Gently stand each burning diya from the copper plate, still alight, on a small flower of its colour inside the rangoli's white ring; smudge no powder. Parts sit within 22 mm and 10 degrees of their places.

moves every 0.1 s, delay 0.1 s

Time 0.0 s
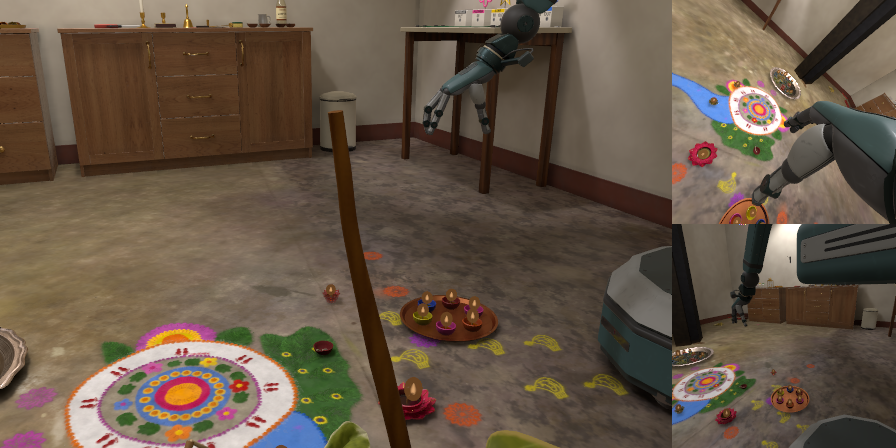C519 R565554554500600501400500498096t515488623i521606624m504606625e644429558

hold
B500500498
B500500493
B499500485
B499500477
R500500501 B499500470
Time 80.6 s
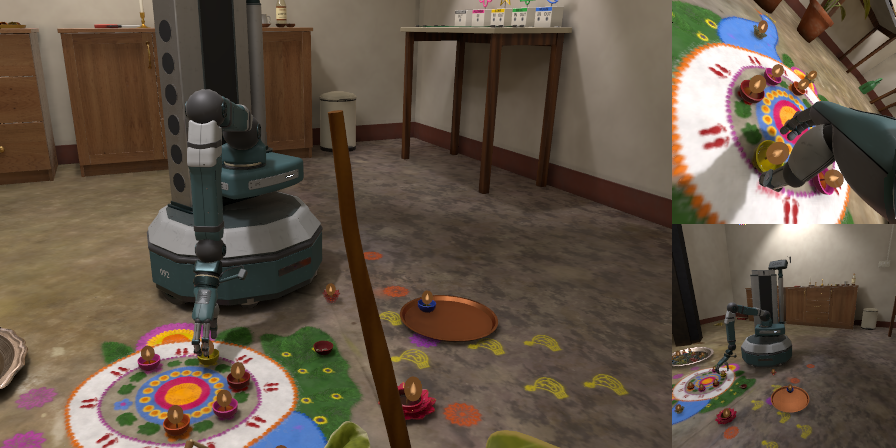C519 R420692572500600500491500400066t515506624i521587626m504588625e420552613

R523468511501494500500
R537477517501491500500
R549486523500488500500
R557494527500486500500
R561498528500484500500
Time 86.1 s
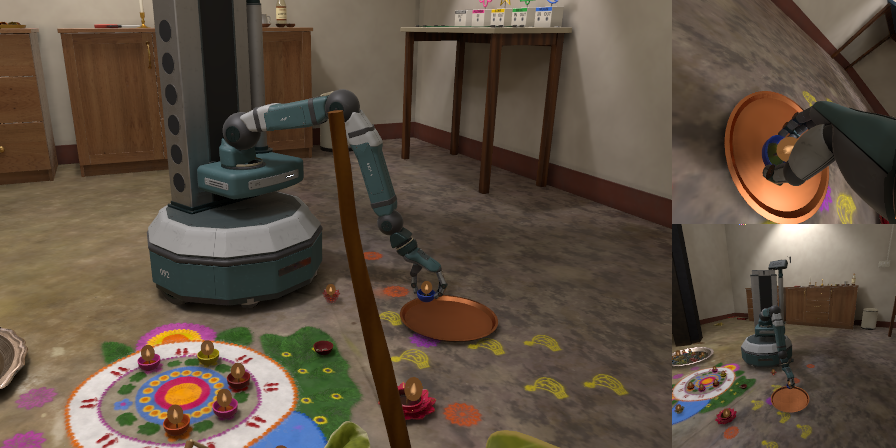C519 R567688643500600500593500464047t515515624i521578625m504578625e504557663

R482474489500503501500
R474480483500505501500
R464486477500508500500
R455493472500510500500
R449497468500511501500
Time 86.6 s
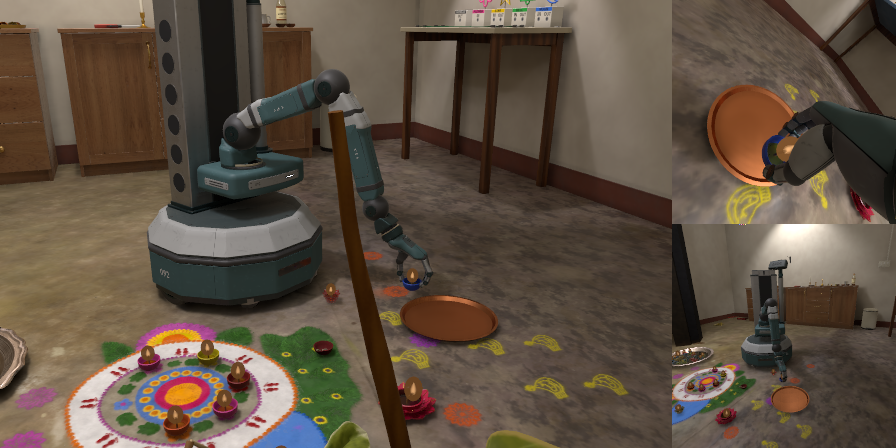C519 R553677634501600500589500455047t515515624i521578625m504578625e497543660

R447499466500512501500
R445500465500513500500
R444501465500513500500
R445501464500514501500
R444500464500514501500
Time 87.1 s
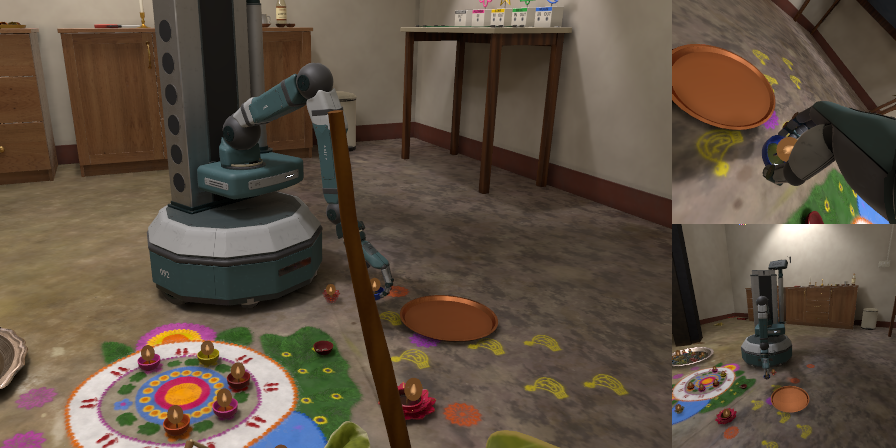C519 R525677617500600500576500435047t515515624i521578625m504578625e486538647

R444500464500515501500
R444500464500515501500
R444500464499515500500
R444500465499515500500
R446500467500515501500
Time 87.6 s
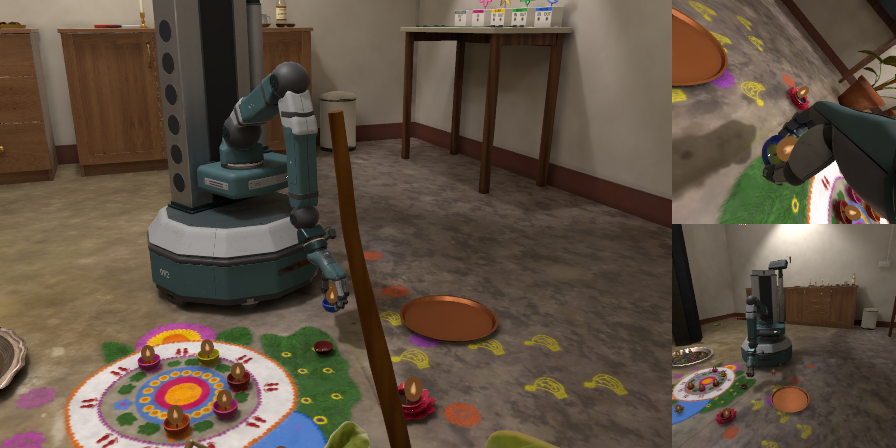C519 R496677599500600500555500417047t515515624i521578625m504578625e471537633

R452500469500513501500
R460500474500511501500
R469500481500508500500
R480500488499505500500
R488500493499503500500
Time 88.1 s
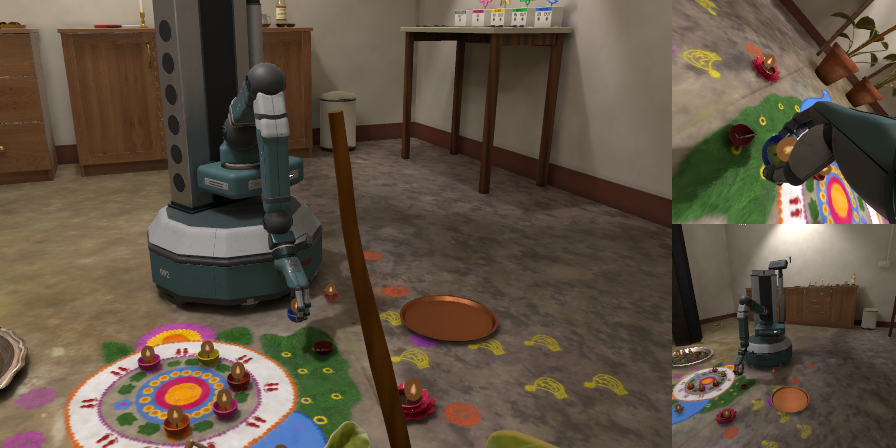C519 R476677587500600501538501408047t515515624i521578625m504578625e456537625

R494500496
hold
hold
hold
hold
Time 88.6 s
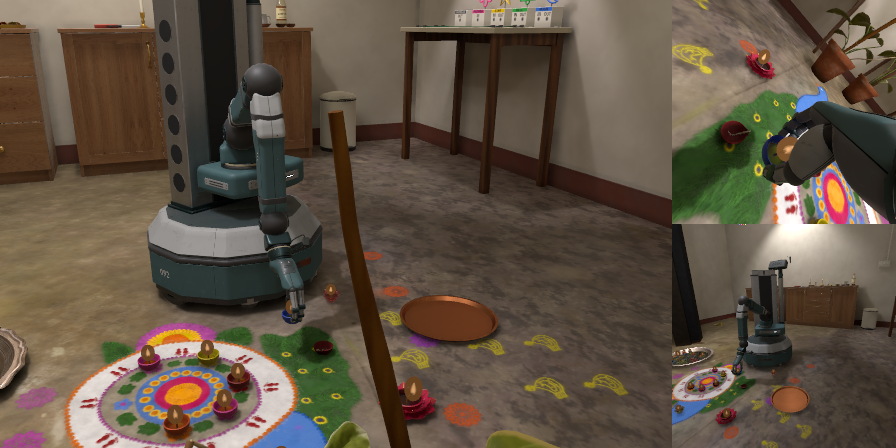C519 R473677585500600500536500407047t515515624i521578625m504578625e454537624

R496499498500501501500
R490498495500502501500
R482499489500505500500
R474500483500507500500
R463500477500510500500
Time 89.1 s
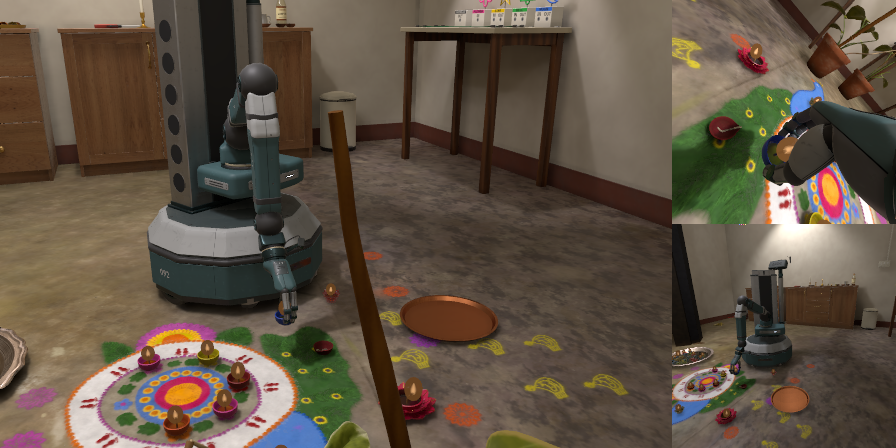C519 R468677581500600500531500405047t515515624i521578625m504578625e451537623

R454499472500512500500
R448500469500513500500
R444500467500513501500
R443500466500513501500
R443499466500512500500
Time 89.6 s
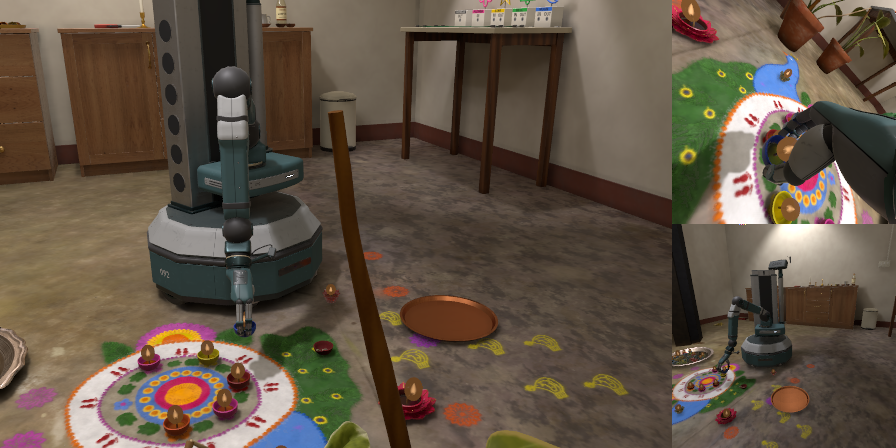C519 R442677565500600501509501400047t515515624i521578625m504578625e436539619

R443499467500512500500
R443500467500511500500
R444500467499510501500
R446499468499509501500
R449500470500509500500
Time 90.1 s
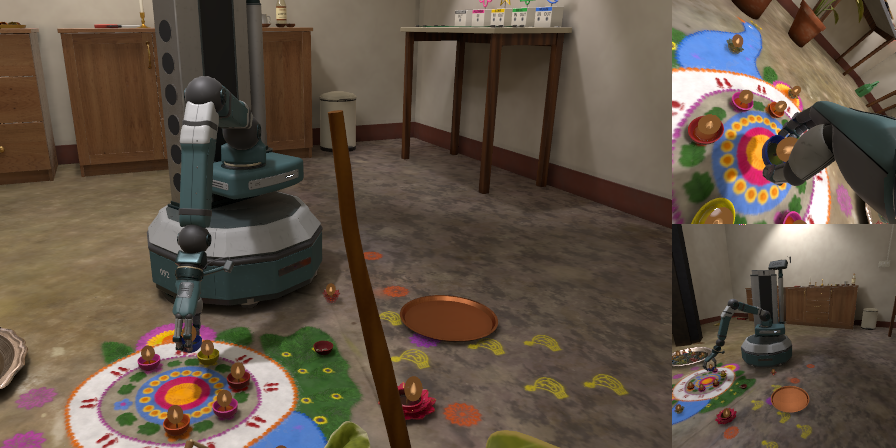C519 R413677547500600501488501401047t515515624i521578625m504578625e419544616

R452500472500508500500
R455501474499507501500
R459503476499506501500
R464509479499505501500
R469515482500504501500
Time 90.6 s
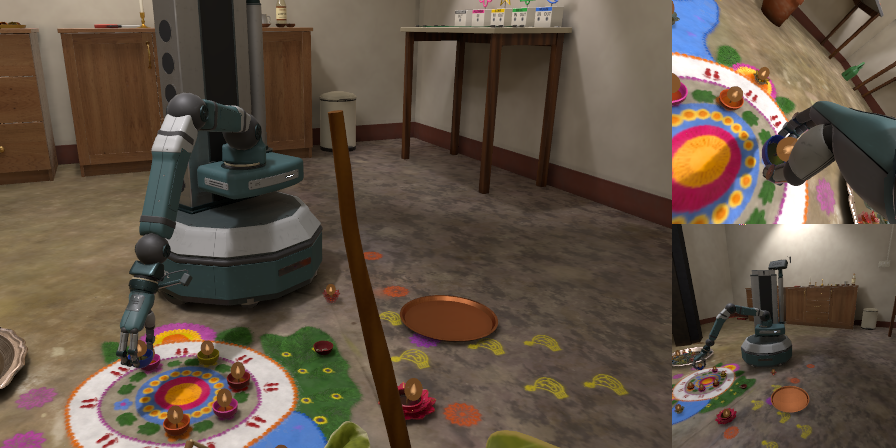C519 R390678533500600501475501403047t515515624i521578625m504578625e408554614

R476521487500503500500
R484525491499502500500
R491526496
R496525499
R498521500t499511499i499494500m501495499
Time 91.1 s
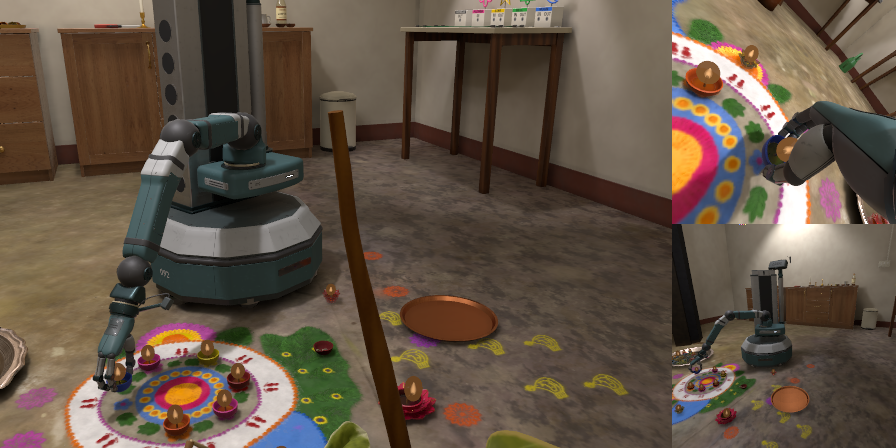C519 R381690527500600501471501404047t515515624i521578625m504578625e403570612

R499518500500500500500
R500515500
R500512500
R500507500
R500504500t500508499i500496499m500496499
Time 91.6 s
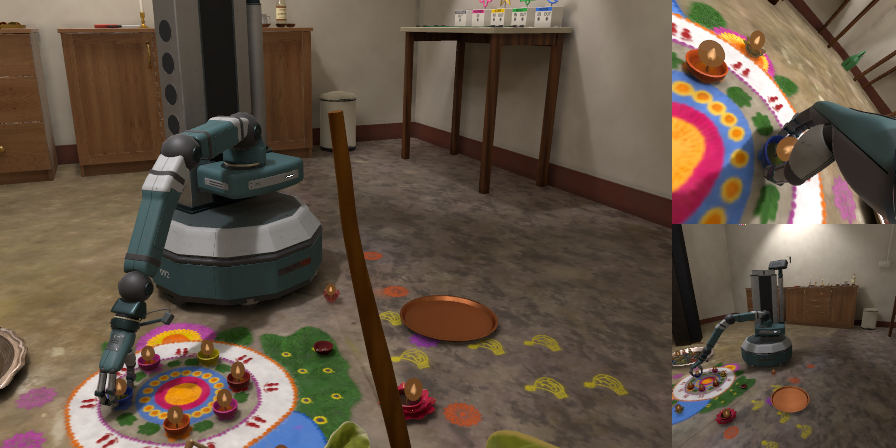C519 R380698527500600501471501404047t514515624i521577626m505578625e402579612

R500502500t500503500i500499500m500499500
Rt500499500i500501500m500501500
Rt500497500i500503500m500503500
Rt500495500i500505500m500505500
Rt500493500i500508500m500507500
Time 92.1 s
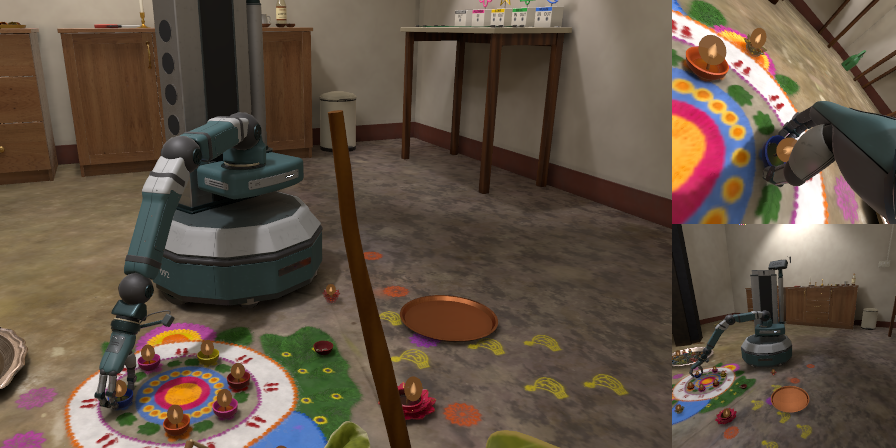C519 R380699527500600501471501404052t514513624i521580625m505580625e402581612

Rt501495500i500505500m500505500
Rt501498500
hold
hold
R500494500499500500500
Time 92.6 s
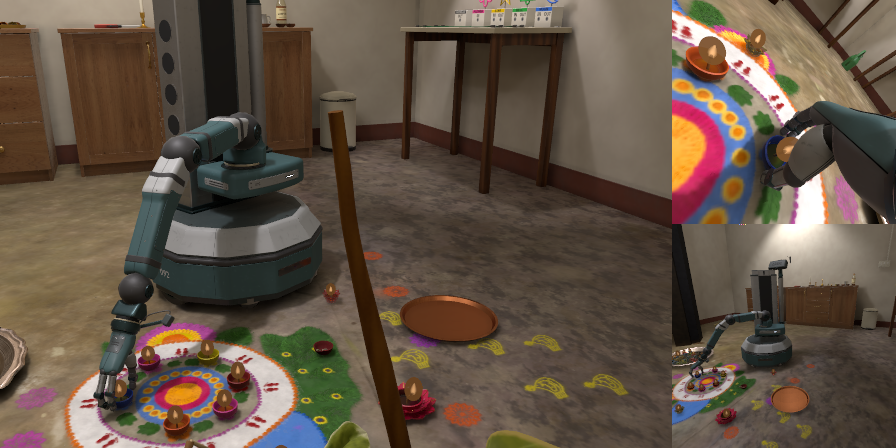C519 R380699527500600501471501404062t515508624i521585626m504586625e402581612

R500487500t500494500i500506500m500506500
R500476500t500486500i500513500m500514500
R500466501
R501456502i500508500
R501453506
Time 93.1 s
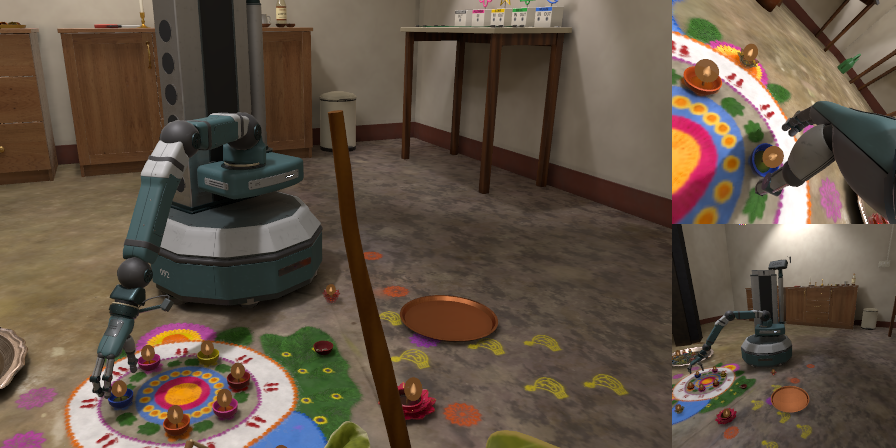C519 R380687527499600499471499404087t515495624i521597626m504598625e402571612

R503454513500501499500i500501500
R505459522
R507465531
R508470539501500500500
R509475543501501500500
